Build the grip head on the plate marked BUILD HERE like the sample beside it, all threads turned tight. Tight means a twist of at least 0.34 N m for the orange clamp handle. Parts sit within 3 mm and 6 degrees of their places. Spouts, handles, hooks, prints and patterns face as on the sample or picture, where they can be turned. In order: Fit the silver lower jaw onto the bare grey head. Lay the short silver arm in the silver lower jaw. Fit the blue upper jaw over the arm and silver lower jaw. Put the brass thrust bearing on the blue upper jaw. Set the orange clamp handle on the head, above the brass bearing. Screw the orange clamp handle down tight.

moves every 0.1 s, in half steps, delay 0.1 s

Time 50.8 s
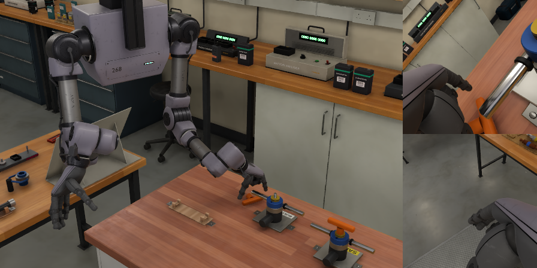C527 R410708536540573444411545495096t515488623i526605624m505606625r484606622l460602603e391708628 L543769658495599509416501445069t515511623i526397625m505457574r489460566l473462560e472711702

L500528500
L500518500
L500510500
hold
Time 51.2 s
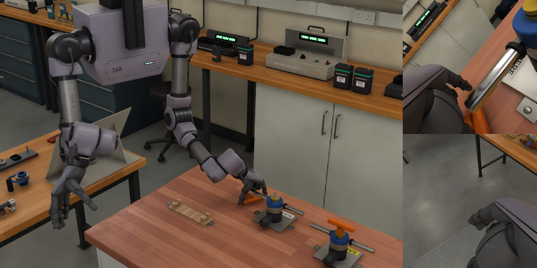C527 R410708536540573444411545495096t515488623i526605624m505606625r484606622l460602603e391708628 L543775658495599509416501445069t515511623i526397625m505457574r489460566l473462560e473711702

hold
hold
Lt500494501i500504501
Lt500492501i500506501
hold
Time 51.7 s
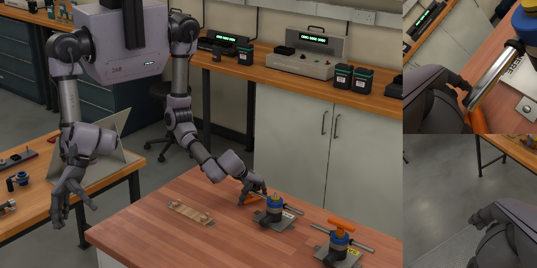C527 R410708536540573444411545495096t515488623i526605624m505606625r484606622l460602603e391708628 L543776658495599509416501445065t515508624i525399626m505457574r489460566l473462560e473711702

Lt500495500i500504500
Lt500494501i500506501m500500499r500500499l500500499
Lt500486502i499513502m500500497r500500497l500500497
Lt500479502i498520502
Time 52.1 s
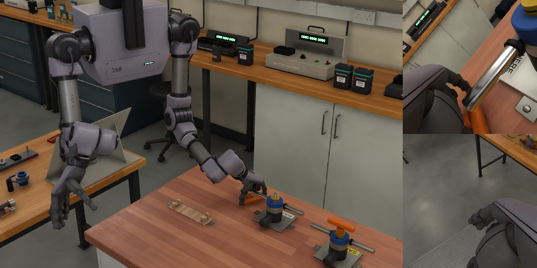C527 R410708536540573444411545495096t515488623i526605624m505606625r484606622l460602603e391708628 L543776658495599509416501445059t515504624i525402626m505457574r489460565l473462559e473711702

Lm500500497r500500497l500500497
Lt502479501i498521501m500500497r500500497l500500498
Lm500500497l500500498
Lm500500497r500500497l500500498
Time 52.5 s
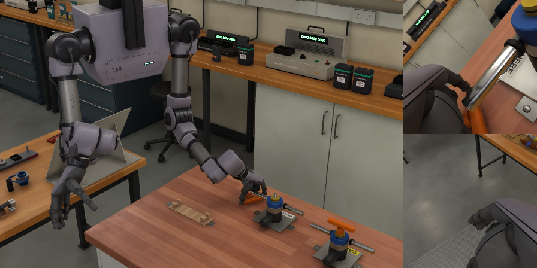C527 R410708536540573444411545495096t515488623i526605624m505606625r484606622l460602603e391708628 L543776658495599509416501445057t513502625i525404626m505457570r489460561l473462556e473711702

hold
L500498500t503479501m500500497r500499497l500499498
L500490500
L500480500t504479501m500500497r500499498l500499498
L500464500
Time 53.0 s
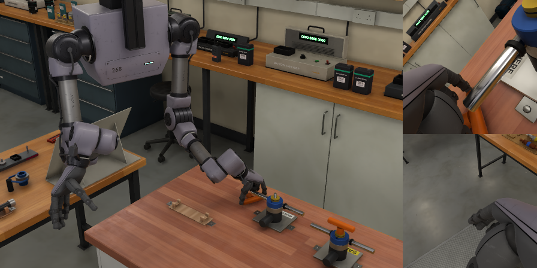C527 R410708536540573444411545495096t515488623i526605624m505606625r484606622l460602603e391708628 L543775658495599509416501445057t514502625i525404626m505457566r488459558l473461553e473711702

L501450498498502499500
L504440493495510497500m500499498r500499499l500499499
L505440489491520495500
L509448482483534494500
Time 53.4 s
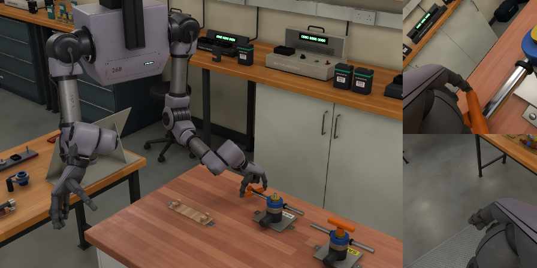C527 R410708536540573444411545495096t515488623i526605624m505606625r484606622l460602603e391708628 L543765657497600507415501448057t515502625i525404626m505456564r488458557l472461552e471711703

L514458476474546494500
L518464473470554494500
L519466471466556496500
L521468468464558500500
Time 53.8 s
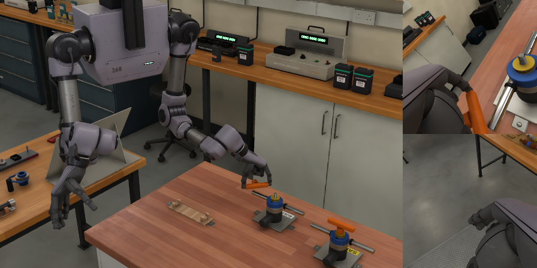C527 R410708536540573444411545495096t515488623i526605624m505606625r484606622l460602603e391708628 L546755652501600491403499477058t515502625i525404626m505456563r488458556l472460551e467711712

L522468469462560503500
L523472471459554506500
L522474473453546512500
L519478476449536521500
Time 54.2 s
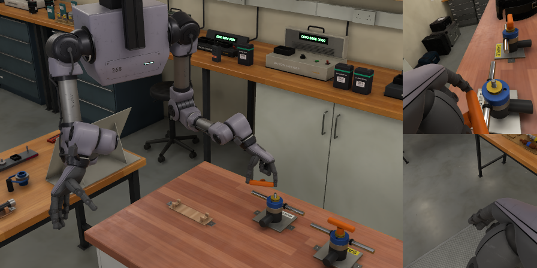C527 R410708536540573444411545495096t515488623i526605624m505606625r484606622l460602603e391708628 L550749645490594466402497520058t515502625i525404626m505456563r488458556l472460551e478710728

L519480480446530527500
L519484485447524529500
L518488487451518531500
L517490484457514532500
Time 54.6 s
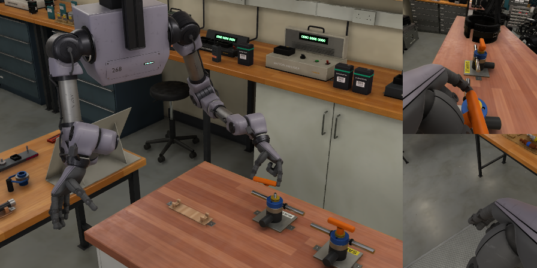C527 R410708537540573444411545495096t515488623i526605624m505606625r484606622l460602603e391708628 L553744639466572440410494544058t515502625i525404626m505456563r488458556l472460551e499703746

L518494482463512528500
L519498480469512525500
L522504475473512522500
L524506470476510521500
